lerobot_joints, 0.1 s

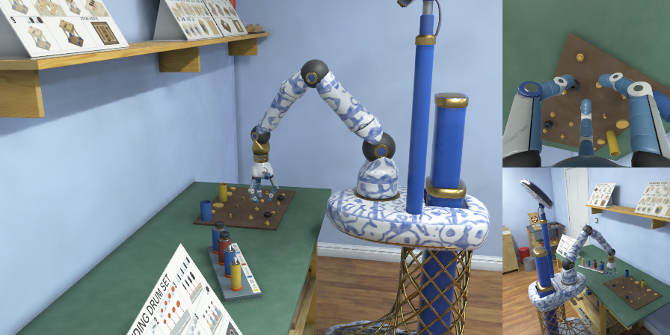R joints -11 35 -22 111 20 38 -21, 493 -47 114, 0 0 -100, 100 -3 0, 43, tips 0 -29 146, 26 14 146, -26 15 147. Torso joints 533. Base. Camera 43 1728 772, 26 -93 -28, -97 -26 -3
{"j1.pos": -11.1, "j2.pos": 35.0, "j3.pos": -21.7, "j4.pos": 110.6, "j5.pos": 20.4, "j6.pos": 38.1, "j7.pos": -21.2, "grip.pos": 30, "thumb_x.pos": 0.0, "thumb_y.pos": -29.0, "thumb_z.pos": 146.2, "index_x.pos": 25.6, "index_y.pos": 14.4, "index_z.pos": 146.4, "middle_x.pos": -25.5, "middle_y.pos": 15.1, "middle_z.pos": 146.9, "t1.pos": 532.6, "forward.pos": 0.0, "left.pos": 0.0, "turn_left.pos": 0.0}

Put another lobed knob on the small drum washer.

{"j1.pos": -3.1, "j2.pos": 37.2, "j3.pos": -18.2, "j4.pos": 110.3, "j5.pos": 18.9, "j6.pos": 35.2, "j7.pos": -34.3, "grip.pos": 30, "thumb_x.pos": 0.0, "thumb_y.pos": -28.4, "thumb_z.pos": 146.2, "index_x.pos": 25.2, "index_y.pos": 14.3, "index_z.pos": 146.6, "middle_x.pos": -25.0, "middle_y.pos": 14.3, "middle_z.pos": 146.9, "t1.pos": 532.6, "forward.pos": 0.0, "left.pos": 0.0, "turn_left.pos": 0.0}
